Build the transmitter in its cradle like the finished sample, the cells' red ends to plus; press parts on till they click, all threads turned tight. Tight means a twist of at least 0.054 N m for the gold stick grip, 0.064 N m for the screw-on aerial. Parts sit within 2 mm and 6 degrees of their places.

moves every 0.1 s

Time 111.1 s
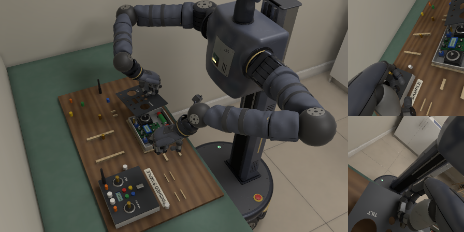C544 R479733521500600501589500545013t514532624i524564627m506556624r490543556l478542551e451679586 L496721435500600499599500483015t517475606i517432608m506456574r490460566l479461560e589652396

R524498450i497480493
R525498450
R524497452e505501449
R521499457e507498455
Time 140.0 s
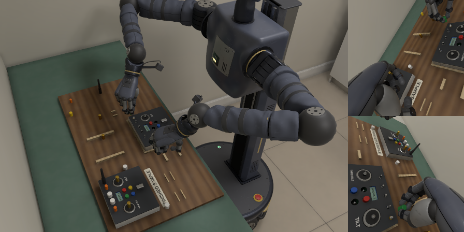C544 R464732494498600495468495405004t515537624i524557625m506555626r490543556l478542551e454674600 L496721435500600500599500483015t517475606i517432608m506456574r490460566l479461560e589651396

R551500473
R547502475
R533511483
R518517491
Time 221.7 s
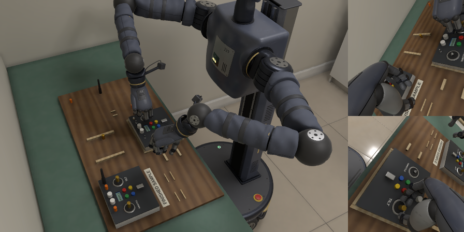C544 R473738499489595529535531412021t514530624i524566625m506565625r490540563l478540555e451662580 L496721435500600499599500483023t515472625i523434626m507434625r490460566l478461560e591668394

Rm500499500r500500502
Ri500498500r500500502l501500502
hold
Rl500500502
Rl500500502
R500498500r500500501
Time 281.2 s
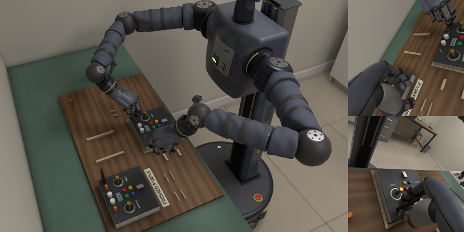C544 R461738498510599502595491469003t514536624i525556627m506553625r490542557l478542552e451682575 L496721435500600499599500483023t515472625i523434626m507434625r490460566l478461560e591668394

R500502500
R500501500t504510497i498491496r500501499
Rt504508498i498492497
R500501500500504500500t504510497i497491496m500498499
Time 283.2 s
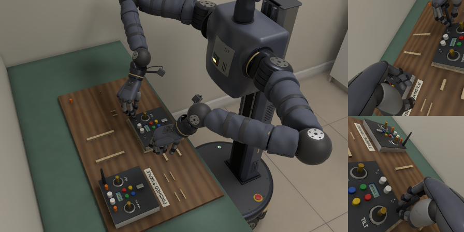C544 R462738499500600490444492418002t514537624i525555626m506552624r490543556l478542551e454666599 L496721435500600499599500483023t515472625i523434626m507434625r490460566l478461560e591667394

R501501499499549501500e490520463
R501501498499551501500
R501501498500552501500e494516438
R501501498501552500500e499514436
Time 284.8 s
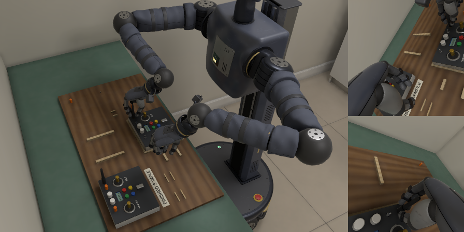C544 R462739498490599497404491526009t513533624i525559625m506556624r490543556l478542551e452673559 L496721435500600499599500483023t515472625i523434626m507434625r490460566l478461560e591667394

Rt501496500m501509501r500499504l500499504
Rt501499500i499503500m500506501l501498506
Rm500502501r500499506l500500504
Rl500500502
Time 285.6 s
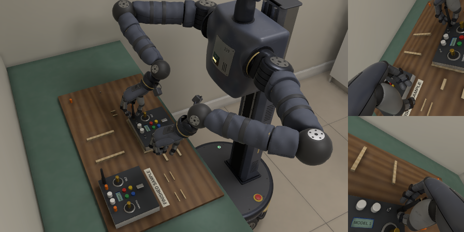C544 R462738498496600495403495478017t515531625i524563625m507563626r490540566l478540558e451666570 L496721435500600500599500483023t515472625i523434626m507434625r490460566l478461560e591667394

R499498502502448496500l501499502
R499498500503448497500l500500501e505486552
R499498499503450498500l500500501
R499498500502456498500e507484524
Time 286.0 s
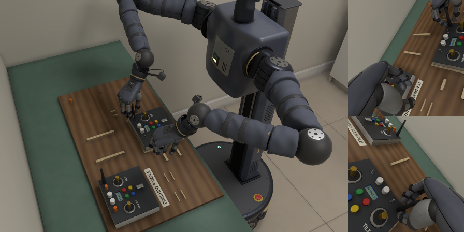C544 R462738498503600500444502417017t515531625i524563625m507563626r490540566l478540559e453660590 L496721435500600500599500483023t515472625i523434626m507434625r490460566l478461560e591667394

R499499500502460498500
R499499499502465499500
R499499498502470500500
R499499499502472501500e500497496
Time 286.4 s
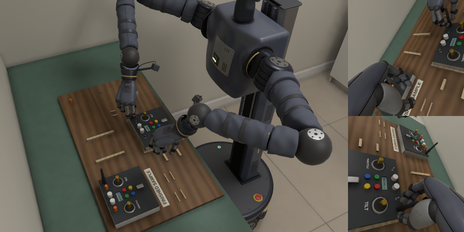C544 R462737498502600505491505401017t515531625i524563625m507563626r490540566l479540559e455652591 L496721435500600500599500483023t515472625i523434626m507434625r490460566l478461560e591667394

R499500499502472501500e496519503
R500500500502469500500e494537506
R501500501502465500500e494543501
R501500500502462501500
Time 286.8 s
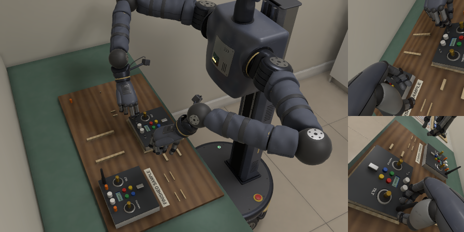C544 R461737498498600509539509408017t515531625i524563625m507563626r490540566l479540559e453665592 L496721435500600499599500483023t515472625i523434626m507434625r490460566l478461560e591667394

R501501499503456503500
R501500499503450504500
R501500499502448504500
R501500500502447503500e499503465
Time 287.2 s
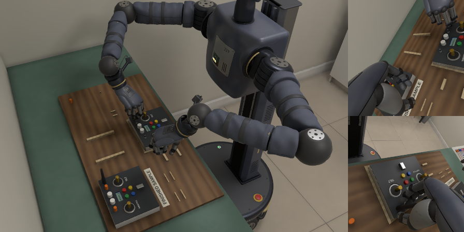C544 R461737498488599507585514450017t515531625i524563625m507563626r490540566l479540559e451672580 L496721435500600499599500483023t515472625i523434626m507434625r490460566l478461560e591667394

R501500501501447502500
R501499501500448501500e501501467
R500500501500448501500e503497470
R500501501500448501500e504492470
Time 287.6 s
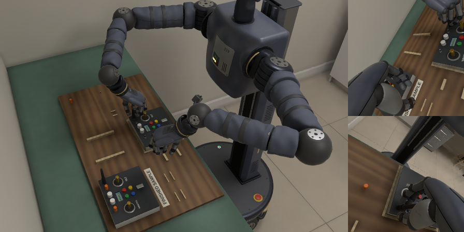C544 R462737498485599495592516535017t515531625i524563625m507563626r490540566l479540559e451672566 L496721435500600499599500483023t515472625i523434626m507434625r490460566l478461560e591667394

R500501501500448500500e505490473
R499501501500448500500t500505500i500496500m500495500
R499502501500448500500t500506500i500495500m500494500e504494483
R499502501500452500500t500506500i500495500m500494500
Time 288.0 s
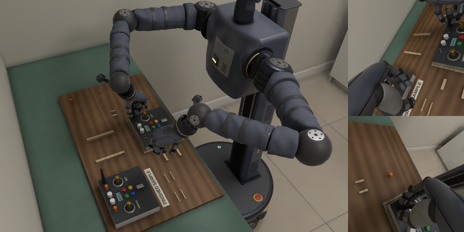C544 R462738498492599486549516586010t515534625i524560625m507559626r490540566l479540559e453669556 L496721435500600499599500483023t515472625i523434626m507434625r490460566l478461560e591667394

R500501501500470500500t500506500i500495500m500499500
R500501500t500502499i500499500m500498499
R500501499500499500500t500507498i499498499m500498499
R500501500500504500500t500510496i499496498m499495498r500500497l500500498
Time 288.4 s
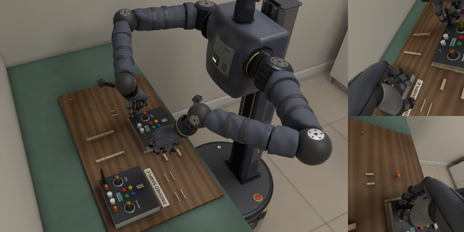C544 R462738498496599485525516595006t516537625i524558626m506558626r490540566l479540559e454668555 L496721435500600500599500483023t515472625i523434626m507434625r490460566l478461560e591667394

R500501500500523500500t500512496i499495498m499494498l501500497
R500501500500544500500t500510497e497506510
R501500500500553500500t501508497i499497499m500496498r500500497l501501498 Le500502500
R501500500500555500500t501508497i499496499l500500498e496503521
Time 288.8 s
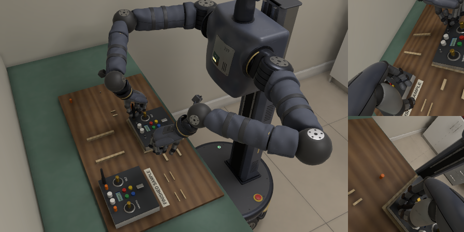C544 R462738498487599490577516561005t515537624i524557625m506556625r490540562l479540556e453671559 L496722435500600499599500483023t515472625i523434626m507434625r490460566l478461560e591667394

R501500499500555500500i499497499r500500497l500500498 Le500504500
R500500499500555500500t501509497r500500497l500500498
R500500499499554500500t501508498l500501498
R500500499499554500500r499501497l500501498
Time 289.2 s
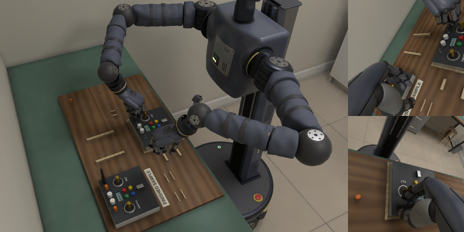C544 R461738498484599503597516485005t515537624i524558625m506557625r491540559l479541553e451671571 L496721435500600499599500483023t515472625i523434626m507434625r490460566l478461560e591668394

R500500499500555500500m500497499l500501498e500494536
R499500499500555500500
R499500499500552500500e503485528
R500500498499549500500i499496499r500502499e504476520
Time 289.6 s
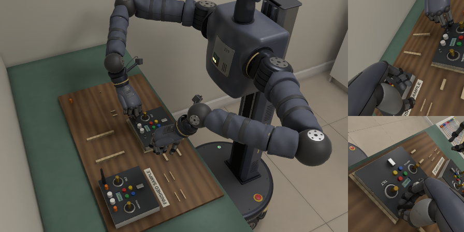C544 R462738498491599514557517419005t515537624i524558625m506557625r490541557l478541552e451667584 L496721435500600499599500483023t515472625i523434626m507434625r490460566l478461560e591668394

R499500498499544500500t501509497m500496499l500501499
R499500499499540500500t501511496i499495498m500496498e504476505
R499500499500538499500t502512496
R499500499500537499500t501511496e502489501
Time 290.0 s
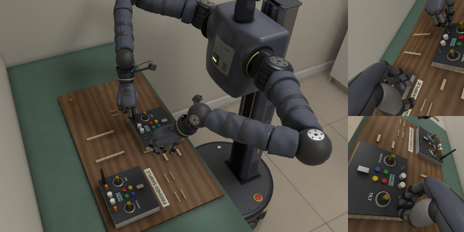C544 R462738498500599516501516401004t515537624i524557625m506556625r490543556l478542551e453657588 L496721435500600499599500483023t515472625i523434626m507434625r490460566l478461560e591667394

R499500499500538500500
R499500499500539500500t502512496
R499500499500542500500
R499500499501545500500
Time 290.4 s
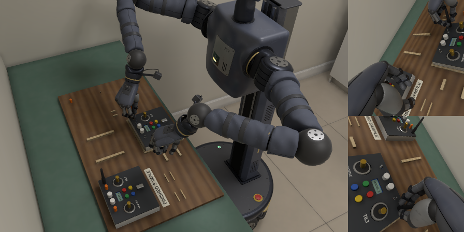C544 R462738498509599513445516418004t515537624i524557625m506556625r490543556l478542551e453656586 L496721435500600499599500483023t515472625i523434626m507434625r490460566l478461560e591668394

R499500499501549500500
R499500500500553500500e498504470
R499500500500555500500
R499500500501556500500e500505463
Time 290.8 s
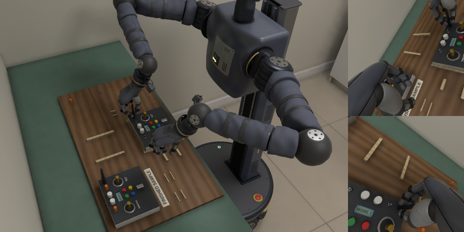C544 R462738498516599502403516481004t515537624i524557625m506556625r490543556l478542551e452658575 L496721435500600499599500483023t515472625i523434626m507434625r490460566l478461560e591668394

R499500500501556500500
R499500500501556500500e503506465
R500500500501556499500
R500500500501555499500
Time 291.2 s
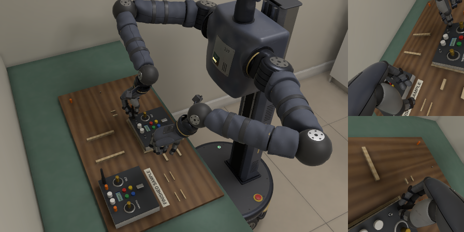C544 R462738498513599490421516559005t514537624i524557625m506557625r490543556l478542551e453661561 L496721435500600499599500483023t515472625i523434626m507434625r490460566l478461560e591668394

R500500500501543500500
R500500500501521500500
hold
R499500500500501499500
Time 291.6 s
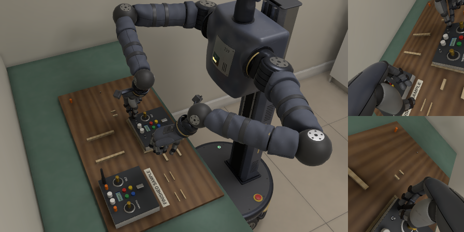C544 R462738498509599487441515579005t514537624i524557625m506557625r490543556l478542551e454664557 L496721435500600499599500483023t515472625i523434626m507434625r490460566l478461560e591668394

hold
Rt502506498i499498499m500498499
Rt500501500i500501500m500499500
Rt500498500i500502500m500502500
Rt500497500i500503500m500503500
Rt500496500i500504500m500505500
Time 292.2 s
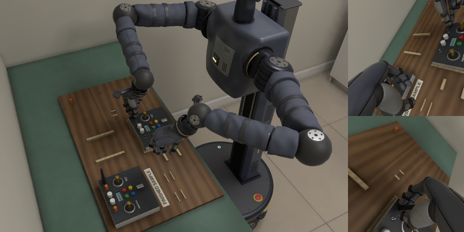C544 R462738498509599487441516579010t514534624i524559625m506559625r490543556l478542551e454664557 L496721435500600499599500483023t515472625i523434626m507434625r490460566l478461560e591668394

Ri500502500
hold
Rt501498500i500501500r500500503l500500503
Rr500499504l501498505
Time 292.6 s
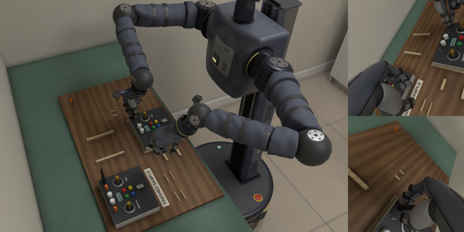C544 R462738498509599487441516579015t514532624i524561625m506562625r490543558l478542552e454664557 L496721435500600499599500483023t515472625i523434626m507434625r490460566l478461560e591668394

Ri500501501m501501500r500498507l501497506
R500500500500488500500i500501501l500498503e500494503
R500500500500466500500r500500503l500500502
R500499500500450500500r500500502l500500502
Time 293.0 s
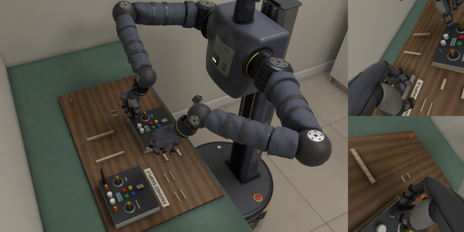C544 R462738498513599491418516555017t514531624i524563626m507563625r490541563l478540557e453662559 L496721435500600500599500483023t515472625i523434626m507434625r490460566l478461560e591668394

R500498500500446500500r500500502e497487527
R500498500500445500500l501499502
R500498499500445500500r500499501e498492534
R500499499500445500500r500499501
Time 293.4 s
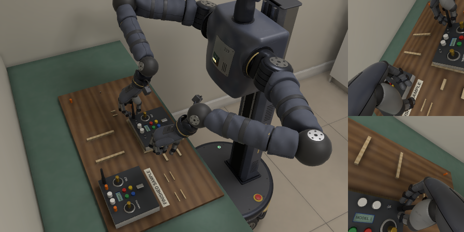C544 R462738498516599504404516477017t514531624i524563626m507563625r490541565l479539559e452658571 L496721435500600500599500483023t515472625i523434626m507434625r490460566l478461560e591668394

R500499499499445500500e501496536
R500500500499447500500
R500499500499450500500e503496526
R500500500500453500500e504490515
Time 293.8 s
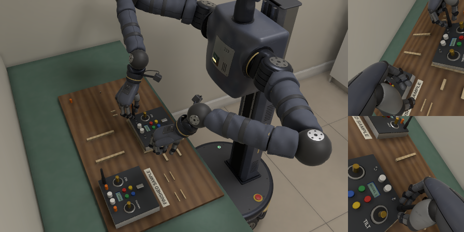C544 R462738498508599514449516416017t514531624i524563626m507563625r490540566l479539559e453656585 L496721435500600499599500483023t515472625i523434626m507434625r490460566l478461560e591668394

R500499499500458500500
R500499499499461500500
R500500500499462500500
R500500501500463500500e498508499
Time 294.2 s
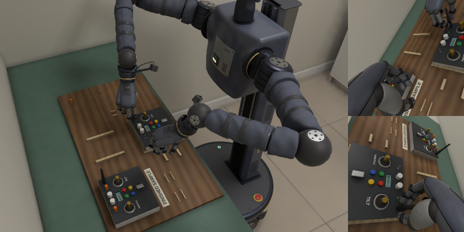C544 R462738498499599516504516401017t514531624i524563626m507563625r490540566l479539559e453656588 L496721435500600499599500483023t515472625i523434626m507434625r490460566l478461560e591668394

R501500500500463500500
R501500500500461500500
R501501501500457500500e496520491
R501500501500453500500
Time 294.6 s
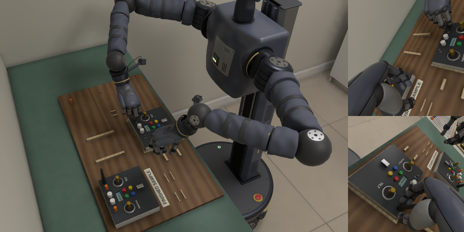C544 R462738498490599513560516422017t514531624i524563626m507563625r490540566l479539559e452663586 L496721435500600499599500483023t515472625i523434626m507434625r490460566l478461560e591668394

R501500500500449500500
R501500500500446500500e498512471
R500500501500445500500 Le500499500
R500500501500445501500
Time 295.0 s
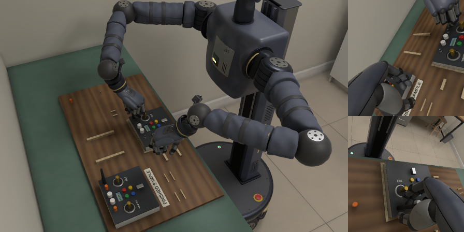C544 R462737498485599504597516479017t514531624i524563626m507563625r490540566l479539559e451669574 L496721435500600499599500483023t515472625i523434626m507434625r490460566l478461560e591668394

R500500501500445501500
R500501501500445500500e504500468
R499501501500445500500
R499502501500445501500t501504500i500495500m500496500e505495475
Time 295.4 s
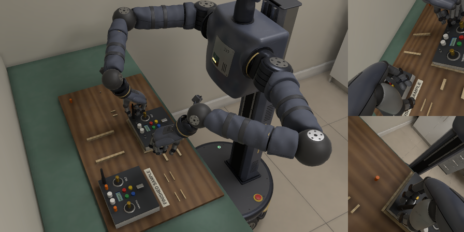C544 R462738498488599489574516565017t514531624i524563626m507563625r490540566l479539559e452669560 L496721435500600499599500483023t515472625i523434626m507434625r490460566l478461560e591668394

R500502501500445501500t501505500i500494500m500495500
R500501501500449500500i500494500m500495500
R500500500501469500500t500504500i500493499m500495500e502496493
R499500500501489500500t500501500i500498499m500495500
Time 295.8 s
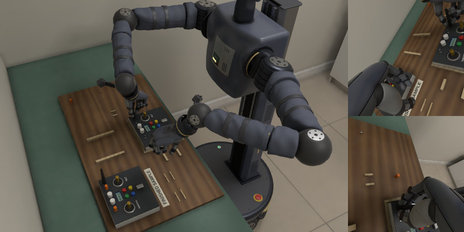C544 R462738498496599485525516596007t515535625i525557626m507558626r490540566l479539559e454668555 L496721435500600499599500483023t515472625i523434626m507434625r490460566l478461560e591668394

Ri499497499m500499500
R500501499500504500500t500505498i499497499m499498498r500500499
R500501499499524501500t501510497i499495499m499497498r500500497l500500498e499502503
R501501499499544500500t501508497l501500497
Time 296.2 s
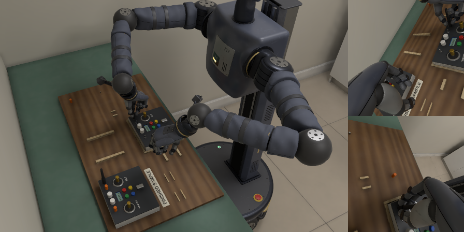C544 R462738498492599486546516587005t515537624i524556626m506557625r490540564l479539558e454668555 L496721435500600500599500483023t515472625i523434626m507434625r490460566l478461560e591668394

R501500499500553500500m500496498r500500497e496507517
R501500499500555500500t501508498i498494498r500500497l501501497
R500500499500555500500t501506498i498495498r500500497e496501526
R500500499499555500500t501507498m500497499r500500497l500500498 Le500500500
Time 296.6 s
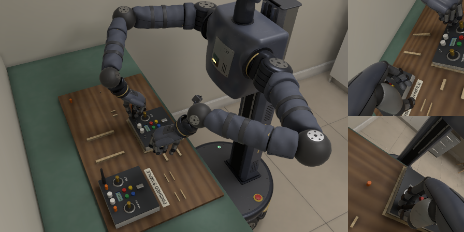C544 R462739498484599497595516525005t515536624i524556626m506556624r490540561l479540555e452670563 L496722435500600499599500483023t515472625i523434626m507434625r490460566l478461560e591668394

R500500499499555500500r500500497l500500498
R499500499499555500500t501508498i499494498l500500498
R499500499500554499500r500501498l500501498
R499500499500554500500t501509497m500496498r500501498l500501498e502489531
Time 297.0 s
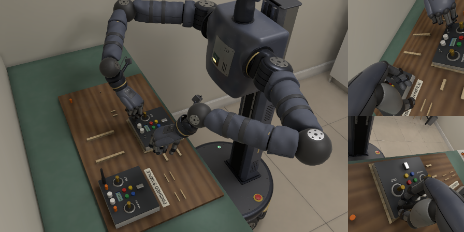C544 R462739498487599509583516447004t515537624i525556626m506557625r490540558l479540553e451669578 L496721435500600500599500483023t515472625i523434626m507434625r490460566l478461560e591668394

R499500499500552500500t502510497i498494498
R499500499499549500500t502511497i498493498m500495498r499501499l500501499e504477519
R499500499499544500500e505470510
R499500499500539500500r499501499l500501499
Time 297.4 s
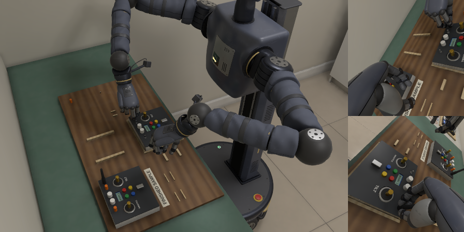C544 R462739498495599515529516406004t515537624i525556626m506556625r490541557l478541551e452659586 L496721436500600499599500483023t515472625i523434626m507434625r490460566l478461560e591667394

R499500499500536499500r500502499
R500500499500536499500e503485499
R499500500500536500500e501495499
R499500500500536500500
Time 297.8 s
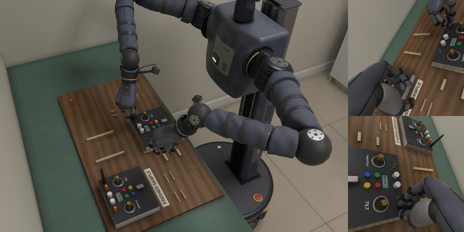C544 R462739498504599515477516404004t515537624i525555626m506556625r490543556l478542551e454652586 L496721435500600499599500483023t515472625i523434626m507434625r490460566l478461560e591667394

R499500500500539500500t502509497i498494498m500496498
R499501500500543500500
R499501500500548500500t502510496e498502479
R500500500500552500500t502512496i498493497
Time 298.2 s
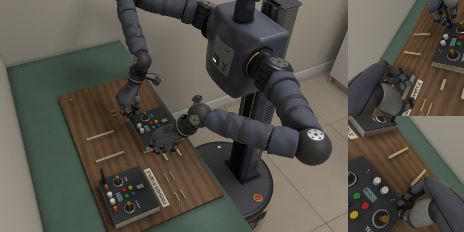C544 R462739498512599509422516439004t515536624i524555626m506556625r490543556l478542551e453653581 L496721435500600499599500483023t515472625i523434626m507434625r490460566l478461560e591667394

R500500500500554500500e499501467
R500501500500555499500
R500501500500556499500e502504464
R500500501501556499500
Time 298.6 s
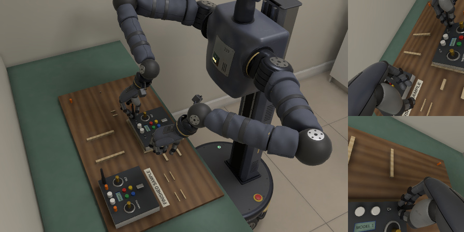C544 R462739498515599497403516516004t515536624i524555625m506556625r490543556l478542551e453654567 L496721435500600499599500483023t515472625i523434626m507434625r490460566l478461560e591668394

R500500500501555499500
R501501500500555499500e503510474
R501500500500548500500
R501500500500528500500
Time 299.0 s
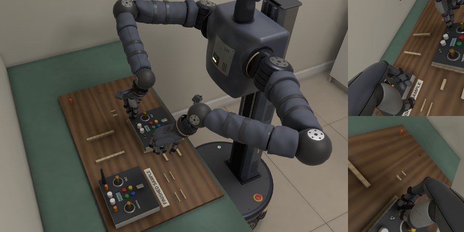C544 R462739498509599488438515577004t514536624i524555625m506556625r490543556l478542551e455658556 L496721435500600499599500483023t515472625i523434626m507434625r490460566l478461560e591667394

hold
Rt503511497i498494498
R500500500500500499500t503508498i498495499m500496499
hold
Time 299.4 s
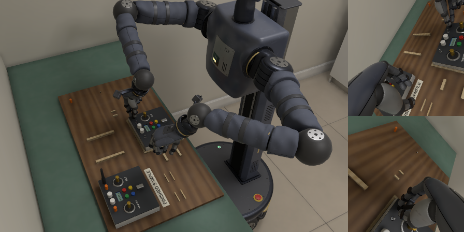C544 R462739498509599488441515579004t515536624i524555626m506557625r490543556l478542551e455659555 L496721435500600499599500483023t515472625i523434626m507434625r490460566l478461560e591667394

Rt502505499i499496499m500498499
Rt500501499i500499499m500500499
Rt500499500i500501500m500501500
Rt500498500i500502500m500503500
Rt500497500i500503500m500504500
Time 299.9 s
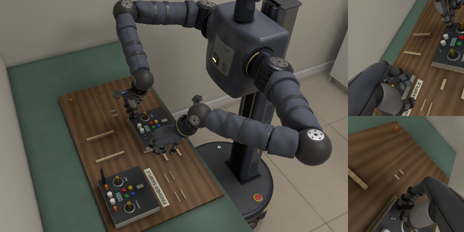C544 R462739498509599488441516579008t515534624i525557626m506558625r490543556l478542551e455659555 L496721435500600500599500483023t515472625i523434626m507434625r490460566l478461560e591667394

Rt500495500i500506499m500505500r500500501l500500501
R500501500t500497500i500507499m500505500r500498504l500499504
Ri499505499m500502500r500499503l501497504
R500500500i499502500r500498506l500499504
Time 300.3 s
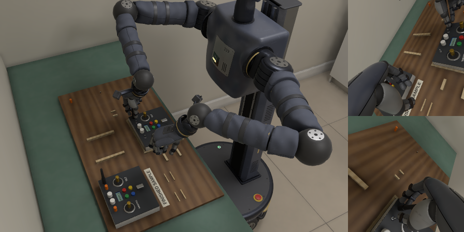C544 R462739498509599488441516579017t515531624i524564625m506563625r490542559l478540554e455659555 L496721435500600499599500483023t515472625i523434626m507434625r490460566l478461560e591667394

hold
Ri500499500r500500504l500500502
Ri500499500r500500502l501500502
R500500500500493500500r500500502
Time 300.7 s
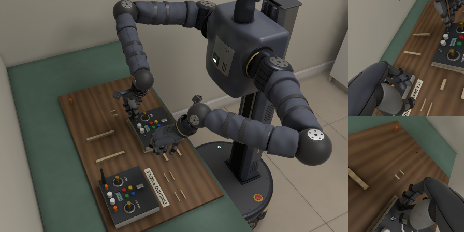C544 R462739498510599488440516578017t515531624i524563625m506563625r490541564l478540557e455659555 L496721435500600499599500483023t515472625i523434626m507434625r490460566l478461560e591667394

R499499500500473500500r500500502l500500502
R499498500499454500500r500500502e498488519
R500498500499446500500
R500498500500445500500l501500501
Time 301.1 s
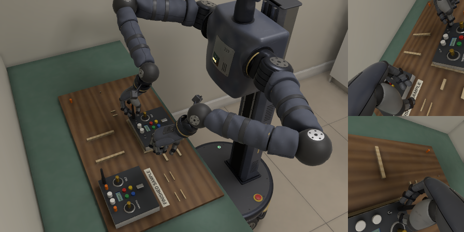C544 R462738498516599496404516523017t515531624i524563625m506563625r490541566l478540559e454656562 L496721435500600500599500483023t515472625i523434626m507434625r490460566l478461560e591667394

R500498499500446500500e498492531
R500499499500446500500
R500499499500445500500l500499501e500496535
R500500500500446500500
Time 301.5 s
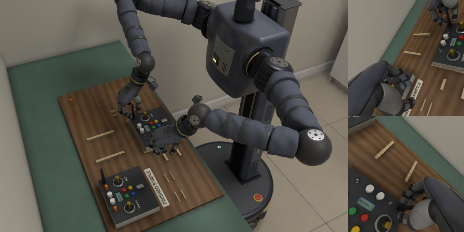C544 R462738498514599509418517445017t515531624i524563625m506563625r490541566l479539560e453653576 L496721435500600500599500483023t515472625i523434626m507434625r490460566l478461560e591667394

R501500500499448500500e502498528
R501500500499451500500e504490518
R500499499499456500500
R500499499499462500500
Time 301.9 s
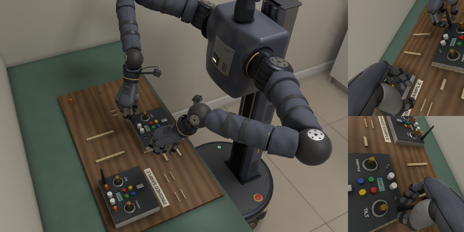C544 R462738498505599515473516405017t515531624i524563625m506563625r490541566l478539560e454651585 L496721435500600500599500483023t515472625i523434626m507434625r490460566l478461560e591667394

R500500500500464500500
R500500500500464500500e496520507
R500500500500464500500
R500501501500463500500
